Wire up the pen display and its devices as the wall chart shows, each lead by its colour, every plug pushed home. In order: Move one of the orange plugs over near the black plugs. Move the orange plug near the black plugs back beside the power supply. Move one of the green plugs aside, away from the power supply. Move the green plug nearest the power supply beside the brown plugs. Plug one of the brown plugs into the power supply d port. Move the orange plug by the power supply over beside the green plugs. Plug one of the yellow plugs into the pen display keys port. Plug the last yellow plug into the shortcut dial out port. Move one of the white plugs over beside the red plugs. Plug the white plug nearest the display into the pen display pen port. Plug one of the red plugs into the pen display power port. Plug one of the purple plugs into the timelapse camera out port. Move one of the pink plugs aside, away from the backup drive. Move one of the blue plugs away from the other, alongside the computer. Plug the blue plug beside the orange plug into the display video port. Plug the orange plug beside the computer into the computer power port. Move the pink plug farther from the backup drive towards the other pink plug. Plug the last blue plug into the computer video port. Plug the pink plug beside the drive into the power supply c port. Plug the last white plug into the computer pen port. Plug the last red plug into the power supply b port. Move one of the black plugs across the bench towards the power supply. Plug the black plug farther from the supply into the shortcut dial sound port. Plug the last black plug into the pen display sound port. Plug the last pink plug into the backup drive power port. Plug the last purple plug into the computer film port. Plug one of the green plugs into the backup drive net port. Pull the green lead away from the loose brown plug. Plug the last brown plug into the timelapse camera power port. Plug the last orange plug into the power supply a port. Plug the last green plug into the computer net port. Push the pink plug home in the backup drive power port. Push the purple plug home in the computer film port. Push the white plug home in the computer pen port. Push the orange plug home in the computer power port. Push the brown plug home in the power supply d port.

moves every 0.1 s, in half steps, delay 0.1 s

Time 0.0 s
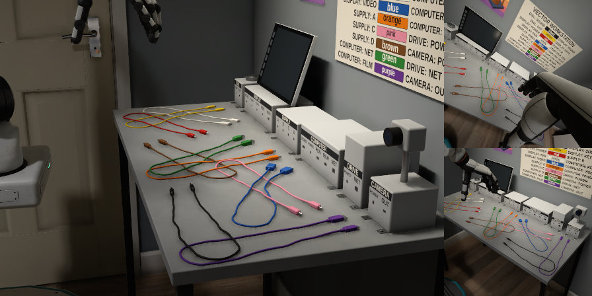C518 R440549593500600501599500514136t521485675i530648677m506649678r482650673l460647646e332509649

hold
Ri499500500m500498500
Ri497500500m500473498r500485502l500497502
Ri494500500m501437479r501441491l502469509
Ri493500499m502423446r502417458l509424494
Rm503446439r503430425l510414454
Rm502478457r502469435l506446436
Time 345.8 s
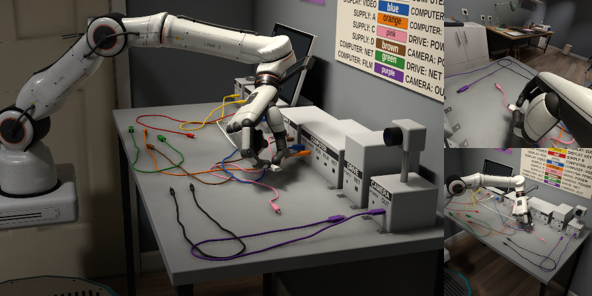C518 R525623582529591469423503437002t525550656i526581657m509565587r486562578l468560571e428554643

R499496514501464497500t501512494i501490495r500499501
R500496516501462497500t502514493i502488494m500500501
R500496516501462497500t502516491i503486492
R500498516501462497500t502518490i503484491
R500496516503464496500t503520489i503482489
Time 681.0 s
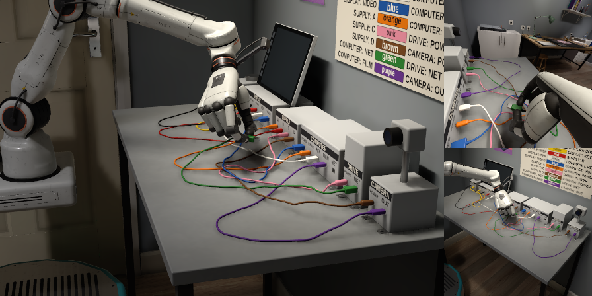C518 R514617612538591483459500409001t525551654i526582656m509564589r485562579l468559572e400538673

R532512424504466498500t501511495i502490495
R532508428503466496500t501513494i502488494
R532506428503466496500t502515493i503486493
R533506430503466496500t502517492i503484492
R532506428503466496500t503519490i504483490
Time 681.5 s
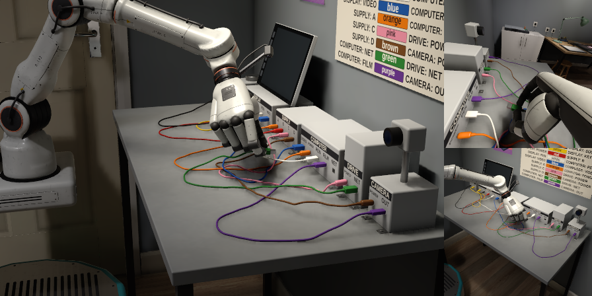C518 R524620594542591499489503401000t525551654i526582656m509564589r485562579l469559572e403541663

R530508429503468496500t503520490i504482489
R528508437503472496500t503521490i503480489
R522508447501478497500
R515506460500482496500
R511502474500488496500
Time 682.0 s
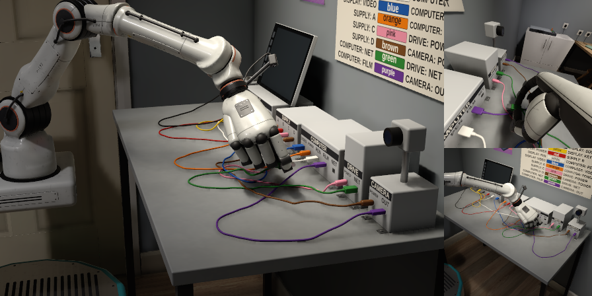C518 R532623578540591512516506401000t524552655i525582657m509564589r485562579l469559572e408549652

R504498486498494496500
R500496496t504519490i504481489
Rt504517491i504483490
Rt503512494i502487493m500501499r500501499l500501499
Rt502509496i500490495
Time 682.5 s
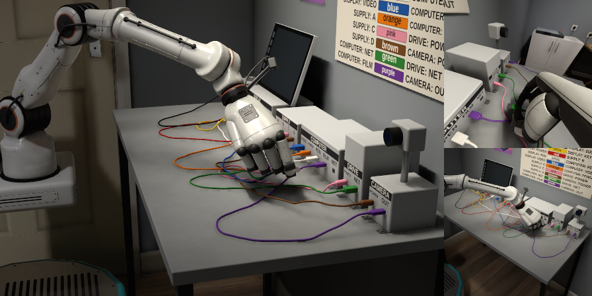C518 R533624576541590513520506402000t525552654i528582657m509564589r485562579l468559572e408549651

Rr500500499
Ri502491496m500500501l501499501
R501498502
R527502508499498498500
R558506514499494498500
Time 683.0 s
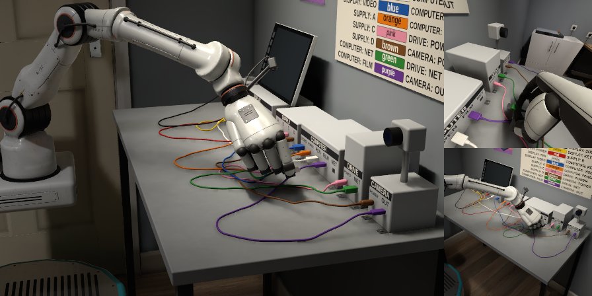C518 R534624576542590513520505402001t525551655i526582657m509565589r485562578l468559572e410551651

R564508518499494498500t503512494i502489494r500500501
R554506516498496496500t503514493i502487493
R540502510t503516492i503485492
R530500509
R522498506i502485492
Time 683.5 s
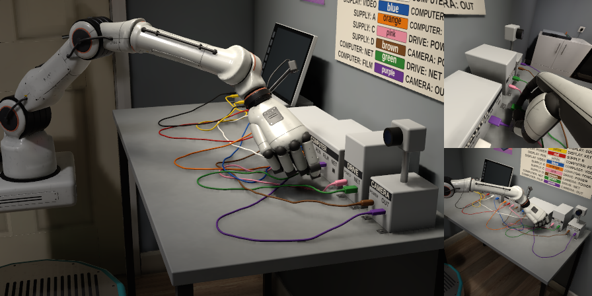C518 R549626579542590514524504403000t525552654i527582657m509565589r486561579l468559572e419560649

R514498506t502512494i500488493m500500499r500500499l501501499
R506498503t502510496i501490495
R501498502t502511495i502490495l501500500
Rt502510496i502491496m500500501
hold
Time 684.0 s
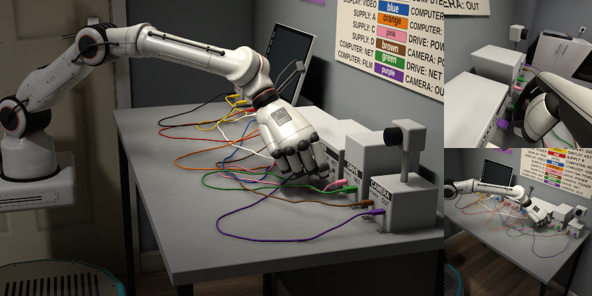C518 R552626580542589514524504403001t525551655i526582657m509565588r486561579l469560571e421562649

hold
hold
R503498501
R507500501
R505500502500498500500
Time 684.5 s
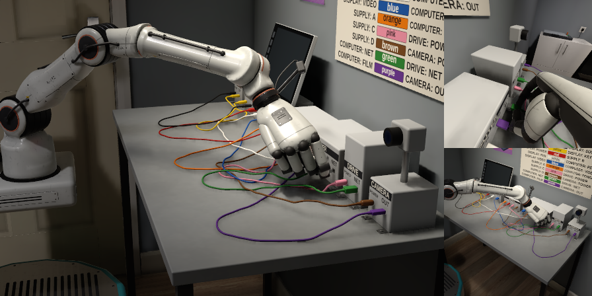C518 R553626580543589514524504403001t525551655i526582657m509565589r486561579l469559572e421563649

Rt500510495i501490495
hold
hold
R504498503
R508500502
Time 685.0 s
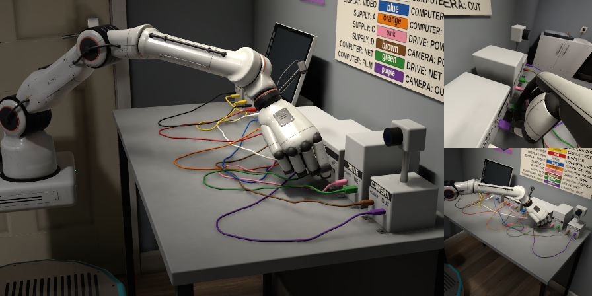C518 R553627580542589515524504403001t524551654i526582657m509565589r486561579l469559572e422564649

R506500503
hold
Rt502512495i502488494
Rt503514494i503486493
Rt503517492i503483491
R501496506t503519490i504481489
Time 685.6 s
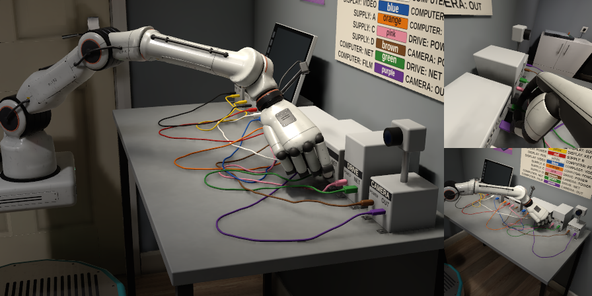C518 R554627580542589515524504403001t524551654i526582657m509565589r486561579l469559572e422565648

R502494508t503521489i504480488
hold
hold
hold
hold
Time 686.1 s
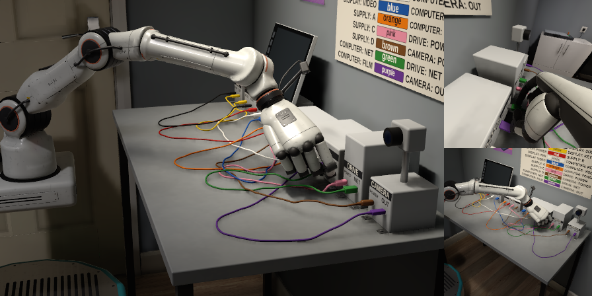C518 R554627580542589514524504403000t524553654i529582657m509565589r486561579l469559572e423565648

hold
R502496508503500501500
R501496506507500501500
R501496506510498501500
R499496507508498502500
R499496507504498500500
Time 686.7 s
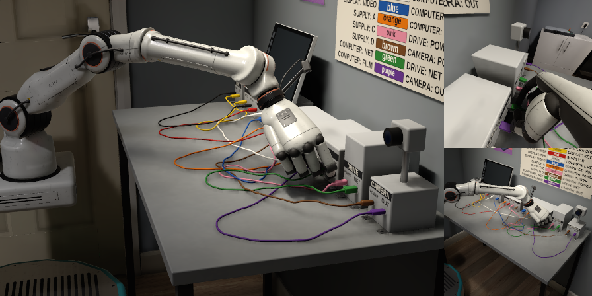C518 R554626580541589519523510403000t524553654i529582657m509565589r486561579l469559572e424568647

hold
hold
R499496510
R498496513
hold
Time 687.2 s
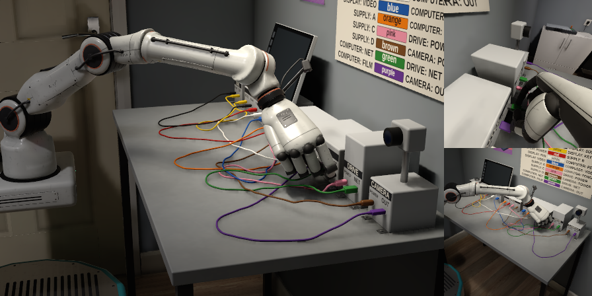C518 R554626580541589520524510403000t524553654i529583657m509565589r486561579l469559572e423567647

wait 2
R498496508
R498496505
R497496504
R496496502
hold
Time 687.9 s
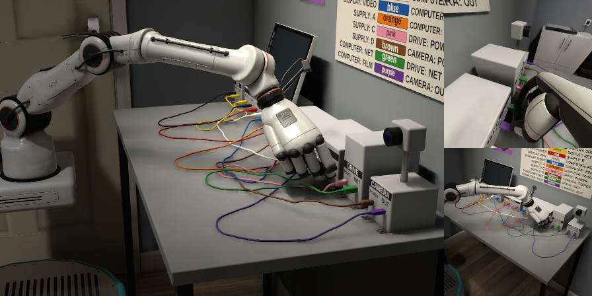C518 R554626580541589520524510403000t525553654i529583657m509565589r486561579l469559572e423567647

hold
R498496505501504502500
R498496505501508502500
R498496508501510502500
R498496508501510502500
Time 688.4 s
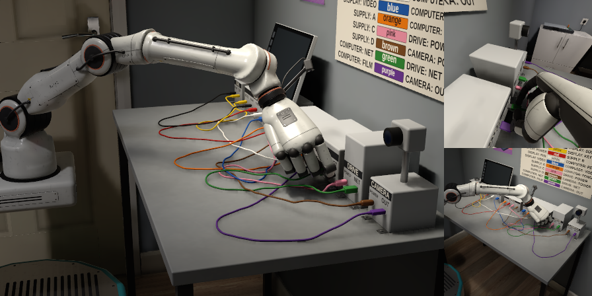C518 R554626580541589518519511402000t524553654i529583657m509565589r486561579l469559572e425568647

hold
hold
hold
R503496505
R507496508
hold
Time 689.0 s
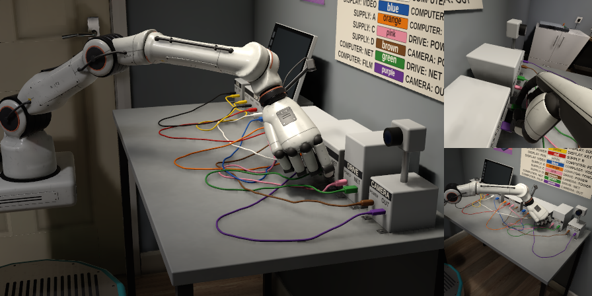C518 R554626580541590517516511402000t524553654i529583657m509565589r486561579l469559572e425570648

R505496509
R505496509
hold
hold
R502498508495500498500
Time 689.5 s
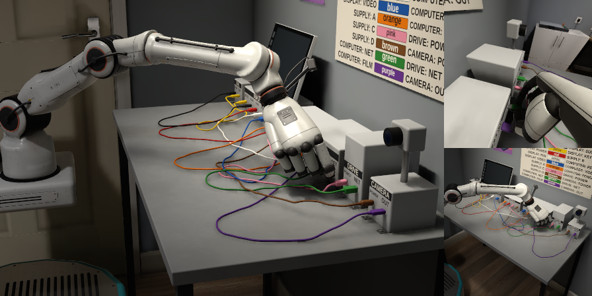C518 R554626580541590517516511402000t523553654i529583657m509565589r486561579l469559572e426570648

R502496508492498498500
R499496507492498498500
R499498507492500498500
hold
hold
